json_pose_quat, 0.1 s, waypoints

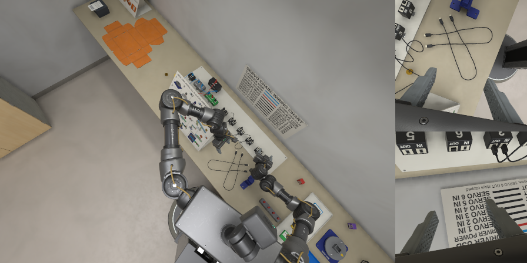R 596 -56 984, 82 1 -57, -1 100 0, 72. L 429 192 1097, -3 -39 -92, -100 8 0, 73. Base. Camera 39 195 2284, 30 15 -94, 59 -80 6
{"right": {"position": [0.596, -0.056, 0.984], "rotation": [0.462, -0.002, 0.887, 0.002], "gripper": 0.072}, "left": {"position": [0.429, 0.192, 1.097], "rotation": [0.147, 0.666, -0.718, 0.136], "gripper": 0.073}, "base": [0.000, 0.000, 0.000]}

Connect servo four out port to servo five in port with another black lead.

{"right": {"position": [0.599, -0.055, 0.982], "rotation": [0.461, -0.002, 0.887, 0.004]}, "left": {"position": [0.432, 0.193, 1.096], "rotation": [0.149, 0.666, -0.718, 0.135]}, "base": [-0.014, 0.000, 0.005]}
